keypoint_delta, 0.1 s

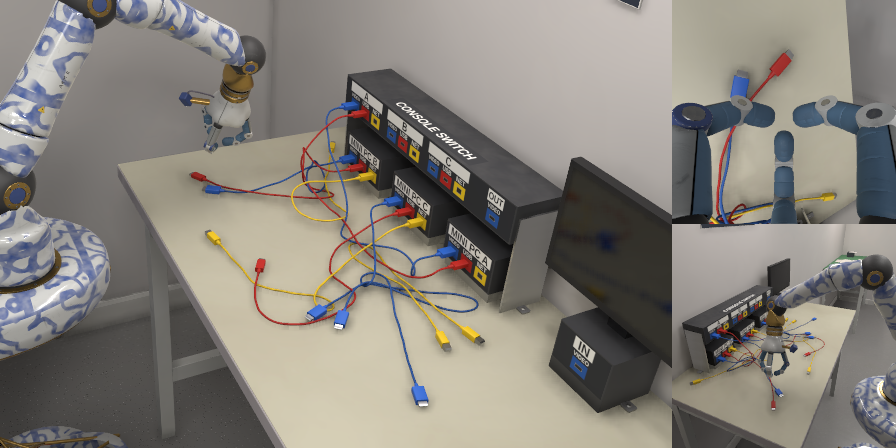R -198 805 1564, -27 92 30, 33 -20 92, 19, tips 0 -17 133, 15 8 133, -15 9 132. Base. Camera 909, 4 53 84, 100 -7 0

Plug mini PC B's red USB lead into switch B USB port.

R501518504498500497501498505t500500500i500500500m500500500 B500500500
